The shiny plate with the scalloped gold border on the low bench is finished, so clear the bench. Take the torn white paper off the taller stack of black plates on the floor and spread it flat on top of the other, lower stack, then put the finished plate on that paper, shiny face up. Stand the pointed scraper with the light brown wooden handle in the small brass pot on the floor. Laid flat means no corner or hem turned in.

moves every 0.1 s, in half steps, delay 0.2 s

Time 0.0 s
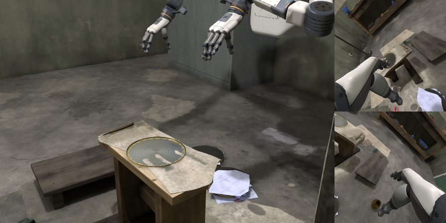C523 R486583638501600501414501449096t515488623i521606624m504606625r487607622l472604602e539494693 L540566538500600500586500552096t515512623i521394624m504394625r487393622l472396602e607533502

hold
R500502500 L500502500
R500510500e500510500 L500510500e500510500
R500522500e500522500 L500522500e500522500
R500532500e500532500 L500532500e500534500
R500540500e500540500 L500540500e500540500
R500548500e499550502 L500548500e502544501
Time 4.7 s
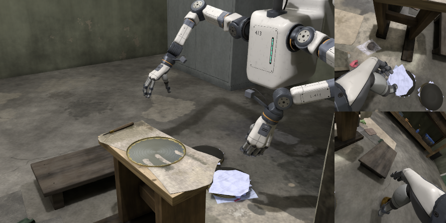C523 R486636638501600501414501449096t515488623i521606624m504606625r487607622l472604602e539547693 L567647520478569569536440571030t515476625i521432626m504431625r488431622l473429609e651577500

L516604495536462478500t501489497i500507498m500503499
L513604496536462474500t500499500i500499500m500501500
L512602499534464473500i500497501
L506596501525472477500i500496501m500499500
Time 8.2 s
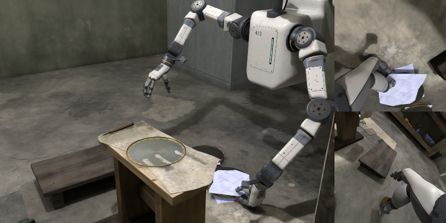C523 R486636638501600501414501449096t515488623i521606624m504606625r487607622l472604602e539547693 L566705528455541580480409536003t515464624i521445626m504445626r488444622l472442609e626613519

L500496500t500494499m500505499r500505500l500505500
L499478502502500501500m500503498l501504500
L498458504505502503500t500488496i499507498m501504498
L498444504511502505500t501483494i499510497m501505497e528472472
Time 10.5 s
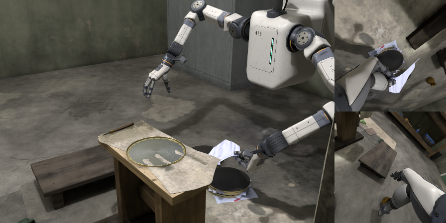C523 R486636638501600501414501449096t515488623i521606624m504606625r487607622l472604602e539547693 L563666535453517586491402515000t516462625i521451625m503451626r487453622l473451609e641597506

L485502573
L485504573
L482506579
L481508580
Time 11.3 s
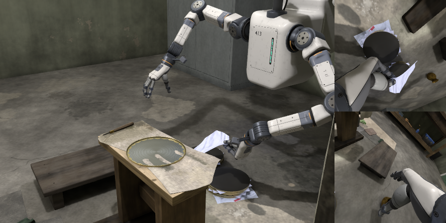C523 R486637638501600501414501449096t515488623i521606624m504606625r487607622l472604602e539547693 L556668563453517586492401515000t516462625i521451625m503451626r487453622l473451609e636605511

L481516585498498499500
L480518582
L482522583
L481522580500500500500
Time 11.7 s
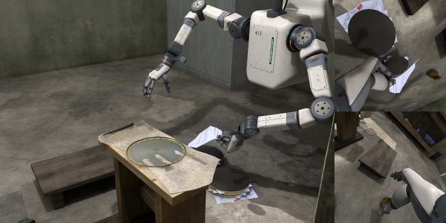C523 R486636638501600501414501449096t515488623i521606624m504606625r487607622l472604602e539547693 L551672581453517586492401515000t516462625i521451625m503451626r487453622l473451609e629612518

L483522577
L484524570
L490528555
L497532537
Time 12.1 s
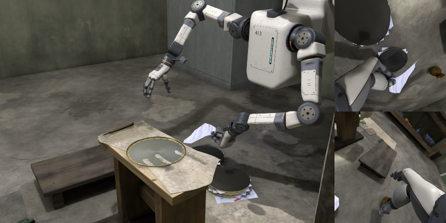C523 R486637638501600501414501449096t515488623i521606624m504606625r487607622l472604602e539547693 L548677599453517586492401515000t516462625i521451625m503451626r487453622l473451609e623620530

L508538511e494504512
L517544489498500499500
L519546476489500495500
L521544477480500490500
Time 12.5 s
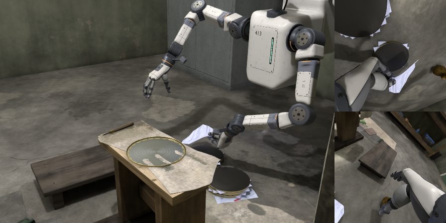C523 R486636638501600501414501449096t515488623i521606624m504606625r487607622l472604602e539547693 L547684608453517586492401515000t516462625i521451625m503451626r487453622l473451609e620624538

L515536483473500486500
L514532487469500482500
L508528488467498481500
L508530488466498483500
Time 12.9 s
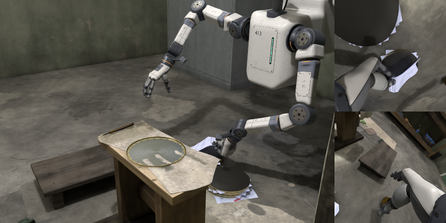C523 R486636638501600501414501449096t515488623i521606624m504606625r487607622l472604602e539547693 L551694603455531583485405528000t516462625i521451625m504451626r487453622l473451609e621624539

L509528491473500486500
L508526493482500491500
L505516496491500495500
hold
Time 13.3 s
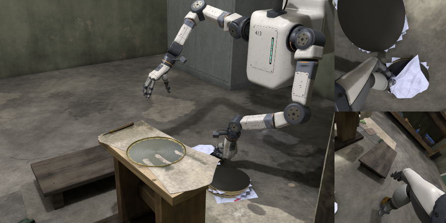C523 R486637638501600501414501449096t515488623i521606624m504606625r487607622l472604602e539547693 L554701600460555573474416548000t516463625i521451625m504452625r487453622l473451609e618626545

hold
hold
hold
hold
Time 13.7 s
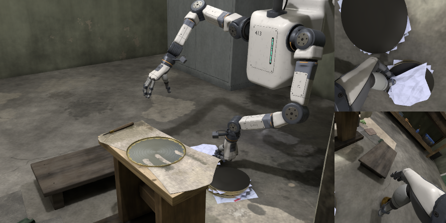C523 R486637638501600501414501449096t515488623i521606624m504606625r487607622l472604602e539547693 L554703600461558571472419551000t516463625i521451625m504452625r487453622l473451609e617626546

L500496500t501483494i499507497m501503498r500499500l499499500
L500492500t500492497i500496501m500496500r499493500l498493501
Lt499504499i500488501m500487500r500486500l498484501
Lt499509499i500484501m500489499r500484500l500484500
Lt500511500i500485500m500487500l501488499
Li500492499r500493500
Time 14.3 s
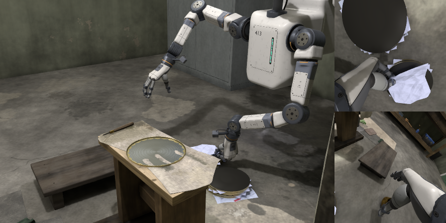C523 R486636638501600501414501449096t515488623i521606624m504606625r487607622l472604602e539547693 L554702600461558571472419551000t515462624i521448626m504447625r487447622l471444610e617626546

Lt500502500
L502500496498500499500m500499500e494498495
L509496482491500495500l501500500
L517488466486500493500e513500489
